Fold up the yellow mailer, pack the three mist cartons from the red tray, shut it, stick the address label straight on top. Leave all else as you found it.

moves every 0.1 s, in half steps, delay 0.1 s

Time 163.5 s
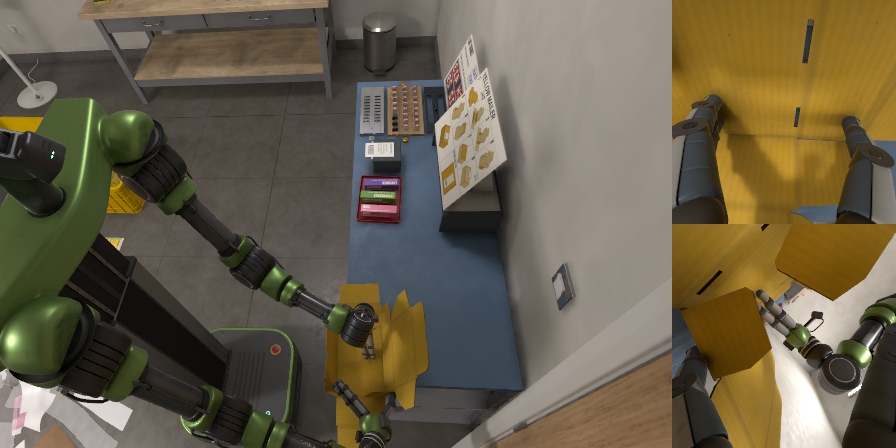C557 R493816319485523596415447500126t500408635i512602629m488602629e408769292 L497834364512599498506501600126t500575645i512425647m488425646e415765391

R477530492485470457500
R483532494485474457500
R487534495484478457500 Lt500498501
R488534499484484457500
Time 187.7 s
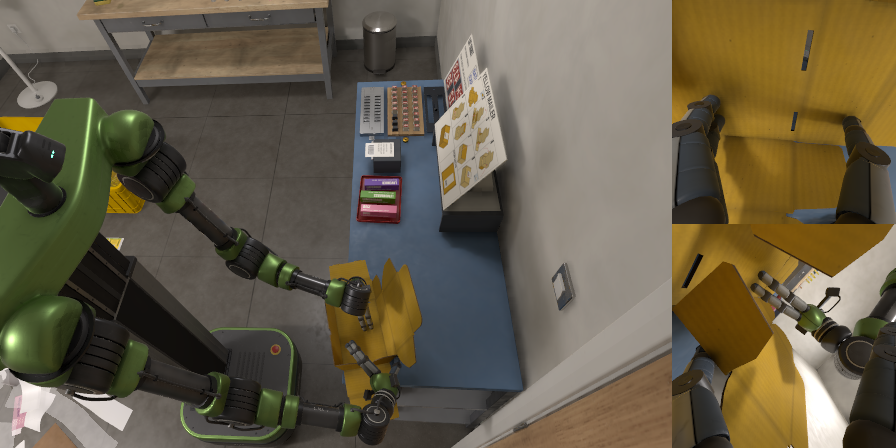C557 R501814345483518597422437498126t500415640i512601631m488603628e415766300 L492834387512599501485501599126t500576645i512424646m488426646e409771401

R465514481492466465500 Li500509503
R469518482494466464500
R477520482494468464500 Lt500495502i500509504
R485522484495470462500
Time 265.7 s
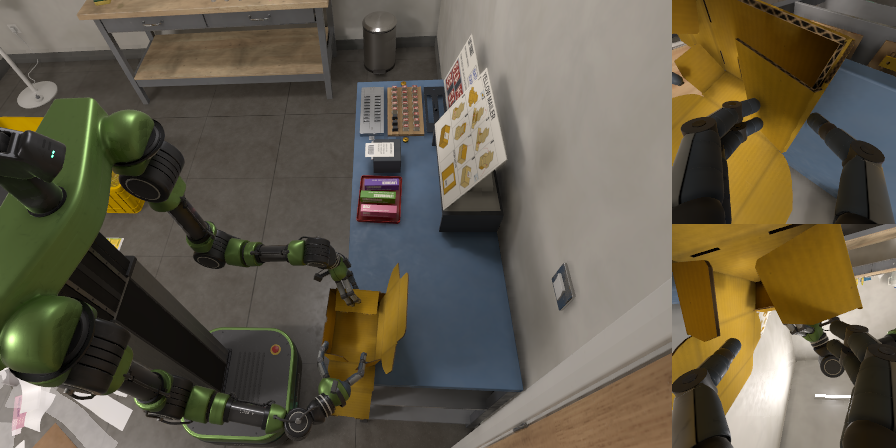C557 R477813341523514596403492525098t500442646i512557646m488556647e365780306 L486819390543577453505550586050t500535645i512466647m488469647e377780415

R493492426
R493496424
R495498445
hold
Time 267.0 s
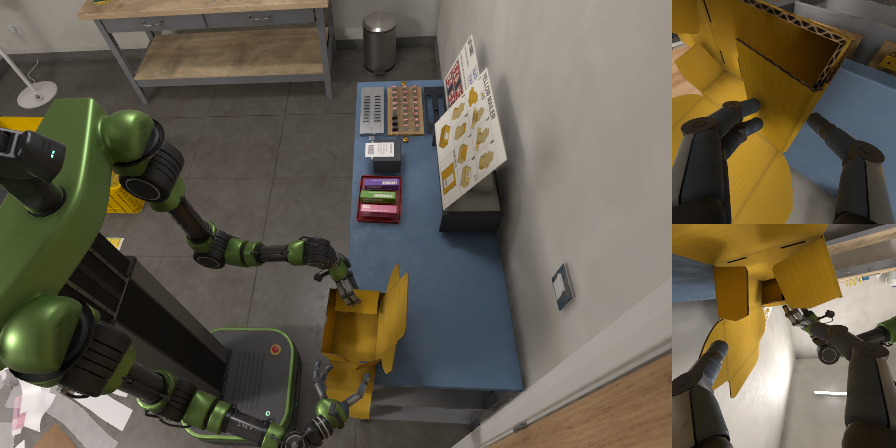C557 R476811328523514596403492525114t500424642i512535647m488575643e367780306 L486819390543577453505550586050t500535645i512466647m488469647e377780415

Rt500489494m500510495
Rt500490494i500499500m500508496
Rt500491494m500507497
Rt500492494m500506497
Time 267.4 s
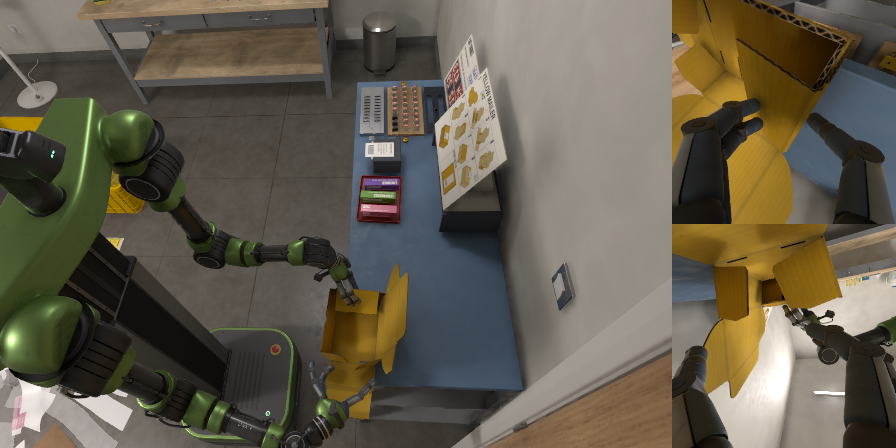C557 R476811328523514596403492525126t500406634i512532647m488590636e367780306 L486819390543577453505550586050t500535645i512466647m488469647e377780415

Rt500493494m500505497
Rt500495496m500506496
hold
Rm500505497
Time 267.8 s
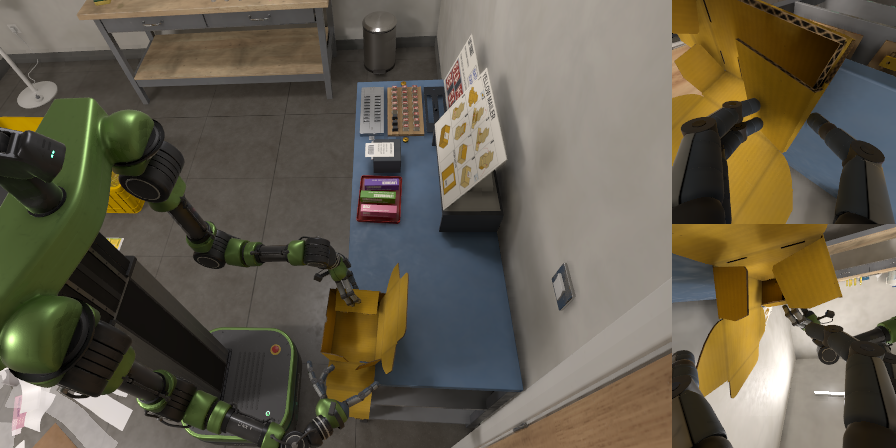C557 R476812328523514596403492525126t500397627i512531647m488597632e367780306 L486819390543577453505550586050t500535645i512466647m488469647e377780415

R502506500493500496500m500504497
R510516500478498489500
R516528502463494481500
R518534502456492477500
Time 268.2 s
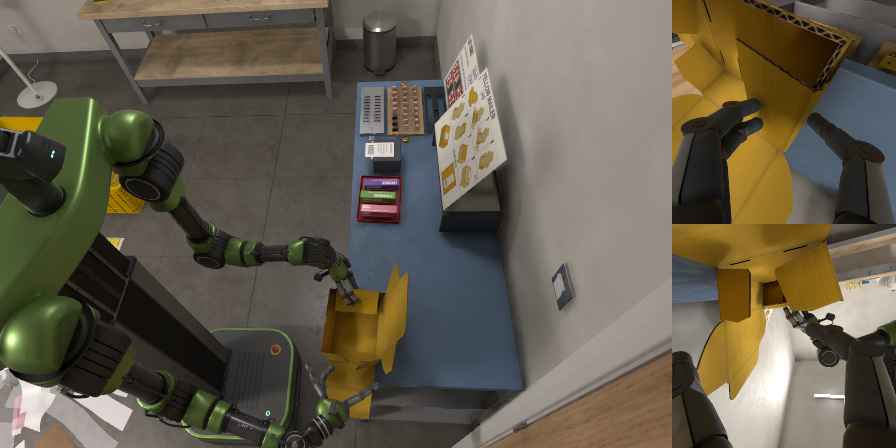C557 R477813328524517596403494525126t500396627i512531647m488603629e367780306 L486819390543577453505550586050t500535645i512466647m488469647e377780415

R519536505455492475500
R520536503453492474500
R517536508458494478500
R513534515467496482500
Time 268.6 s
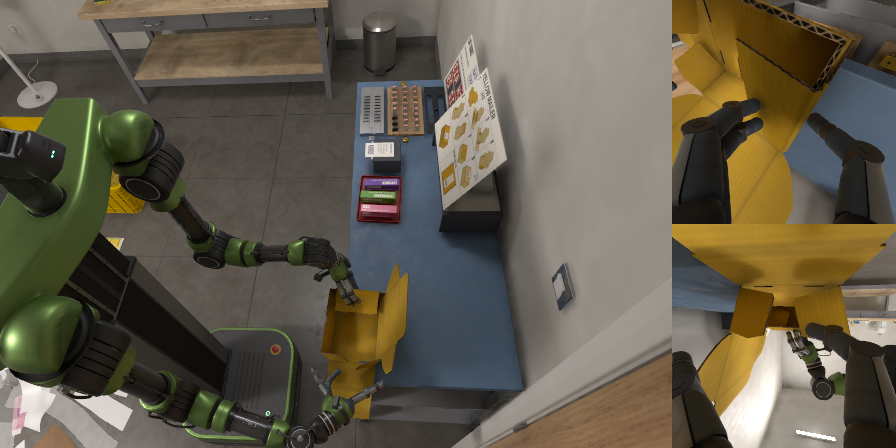C557 R480819328523538590403514519126t500396627i512531647m488603628e369780305 L486819390543577453505550586050t500535645i512466647m488469647e377780415

R509534525478498489500
R507534532
R503528530
R502516519
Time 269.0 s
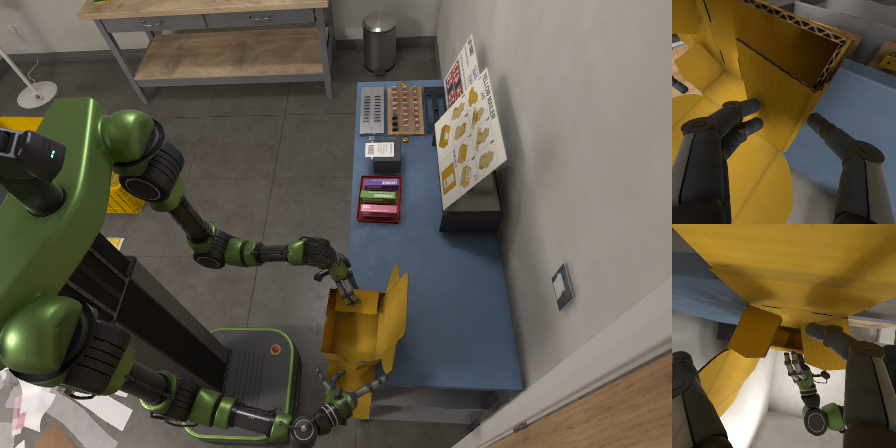C557 R482825331525549583404524514126t500396627i512531647m488603628e370780305 L486819390543577453505550586050t500535645i512466647m488469647e377780415

hold
hold
hold
Ri500511500
hold
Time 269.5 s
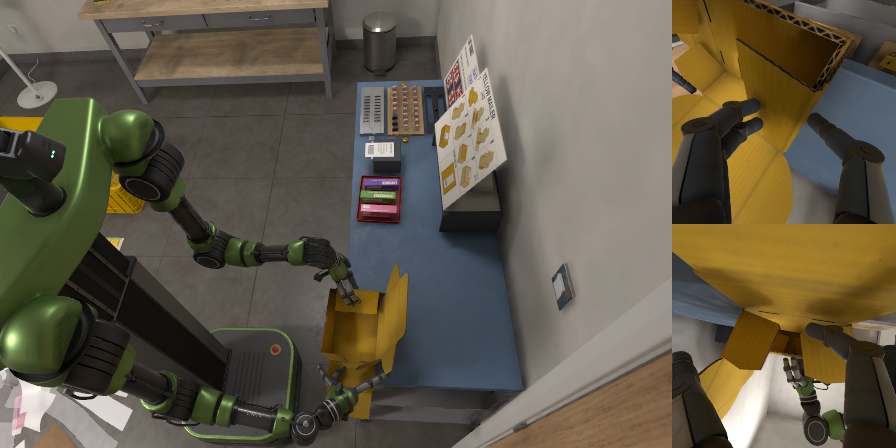C557 R483828334525550583404525514126t500396627i512531647m488603628e370780305 L486819390543577453505550586050t500535645i512466647m488469647e377780415

hold
hold
hold
hold
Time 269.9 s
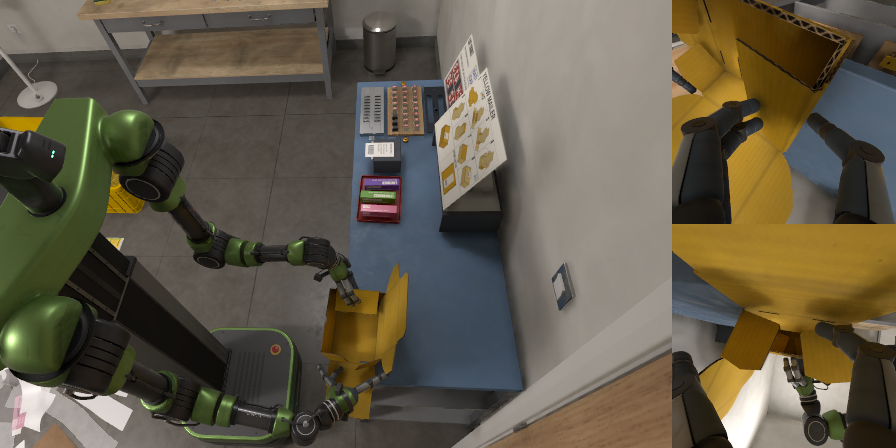C557 R483828334525550583404524514126t500396627i512542647m488603628e370780305 L486819390543577453505550586050t500535645i512466647m488469647e377780415

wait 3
R500502516507498506500
R501504529513496513500
R501504537513496513500
R502504533510498511500
R501504529
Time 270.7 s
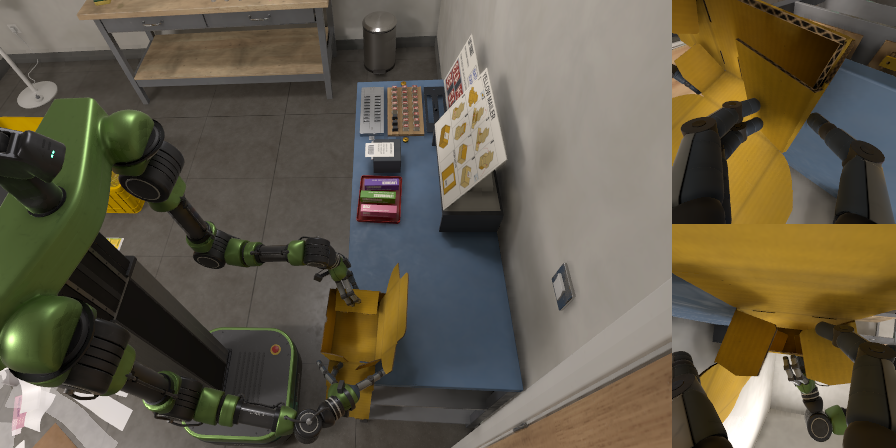C557 R483828337521546586403519514126t500396627i512542647m488603628e373780305 L486819390543577453505550586050t500535645i512466647m488469647e377780415

R502502525i500501500
R500502525i500502500
R501502523
R500502516
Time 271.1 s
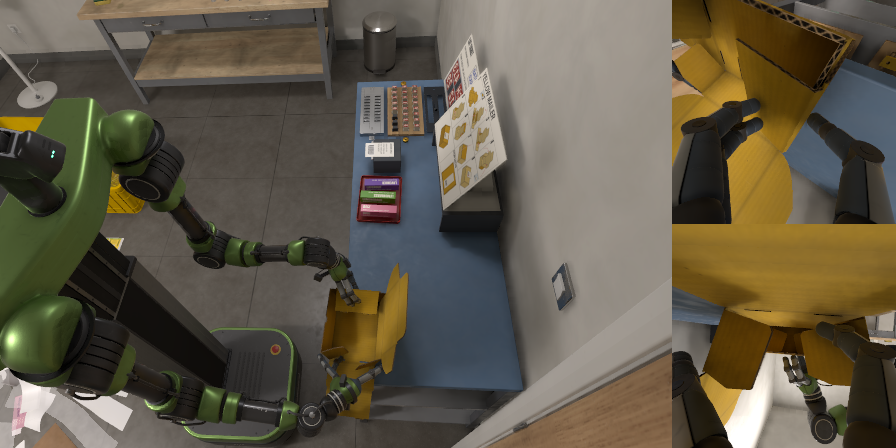C557 R483829342520545587402516514126t500396627i512543646m488603628e373780305 L486819390543577453505550586050t500535645i512466647m488469647e377780415

Ri500501501
Ri500500501
Ri500499501
Ri500498500
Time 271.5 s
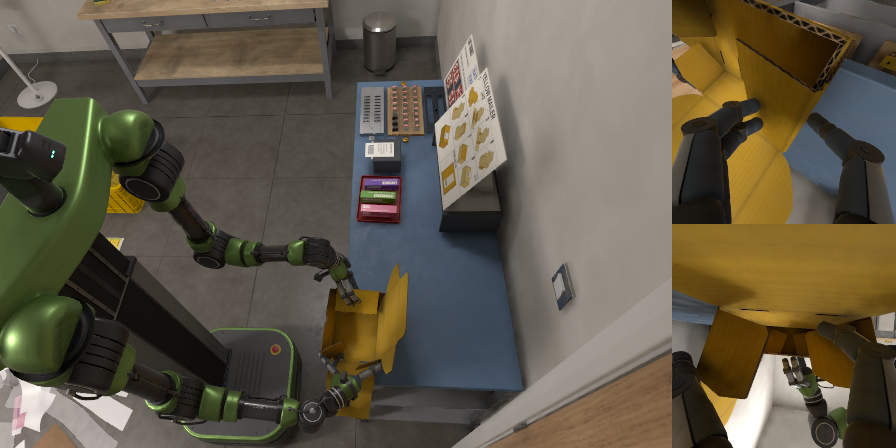C557 R484829344520545587402516514126t500396627i512544647m488604628e374780305 L486819390543577453505550586050t500535645i512466647m488469647e377780415

Ri500497500
Ri500498499
Ri500499498
Rm500499502
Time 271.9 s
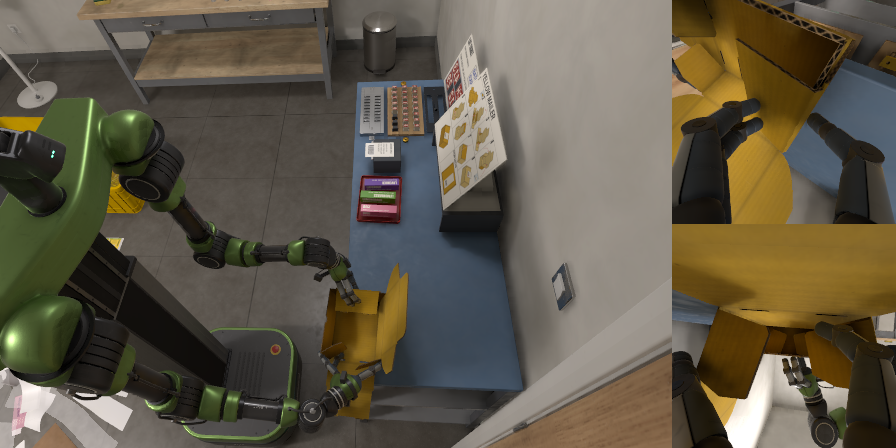C557 R484829344520545587402516514126t500396627i512541647m488604628e374780305 L486819390543577453505550586050t500535645i512466647m488469647e377780415

Ri500503499m500498503
Ri500503500
Ri500503502m500496504
R504498501500498500500i500503503 L500500500
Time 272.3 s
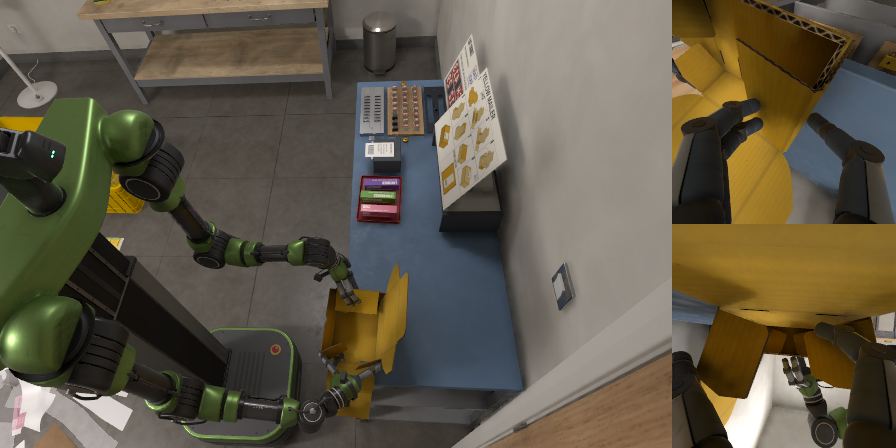C557 R484829344520545587402516514126t500396627i512542645m488603628e374780305 L486819390543577453505550586050t500535645i512466647m488469647e377780415

R511498498m500498502 L504500499500498500500
R521498499500496500500i500502502m500499500 L511500496500496500500
R528498496500494500500i500501500m500503497 L515500495500494500500
R532500497500492500500i500499498m500502498 L518500494500492500500
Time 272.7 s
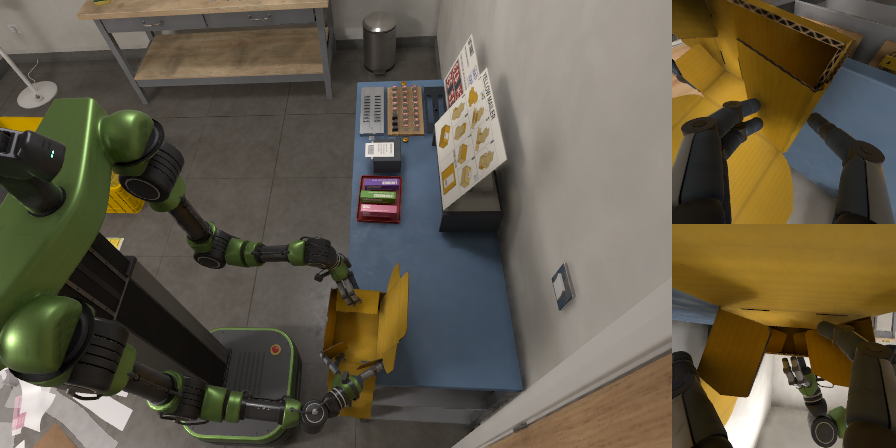C557 R485829344519545587402516512126t500396627i512544648m488603629e376780305 L487819390543577453504550586050t500535645i512466647m488469647e378780415

R532500495500492500500i500499497m500499500 L517500496500492500500
R528500496500494500500i500498498m500498501 L517500496500492498500
R526498496500494500500m500497502 L515500497500494498500
R517496498m500500501 L509500496
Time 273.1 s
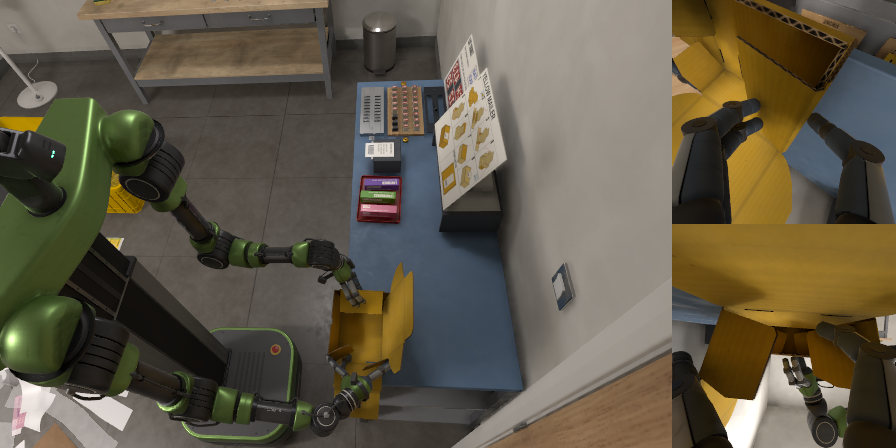C557 R490829343515545588402516508126t500396627i512542646m488604627e384778304 L490819389545577455500550586050t500535645i512466647m488469647e381780415

Ri500501501m500504496 L504500499500498500500
R502498500
Rm500501499
Rm500503497
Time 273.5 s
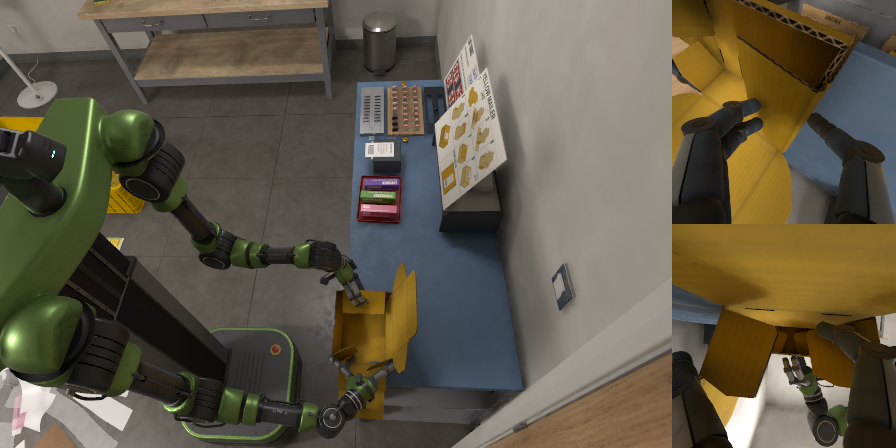C557 R493829343513545588401516506126t500396627i512543646m488606626e387778304 L492819389546577456499550586050t500535645i512466647m488469647e382779414

Rm500503497
Rm500500499
Rm500498502
R498500501m500497503
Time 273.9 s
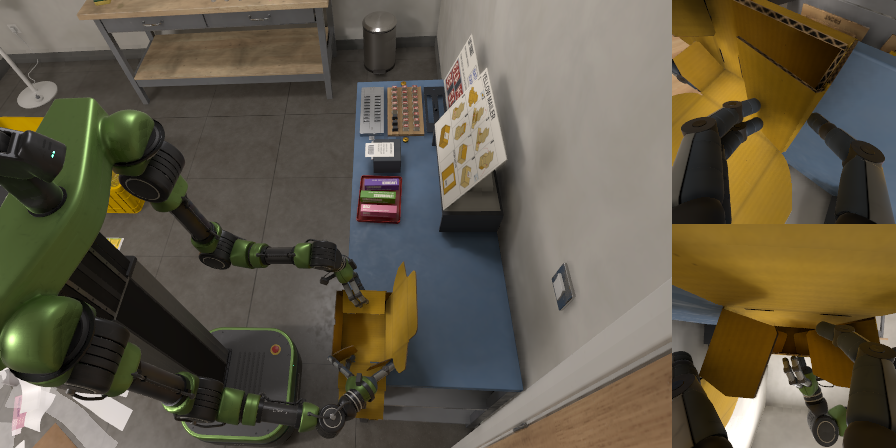C557 R493829343513545588401516506126t500396627i512543647m488607625e387778304 L492819389546577456499550586050t500535645i512466647m488469647e382779414

hold
Rm500498502
Rm500498502
Ri500500499m500496503
Rm500495504
Rm500495504
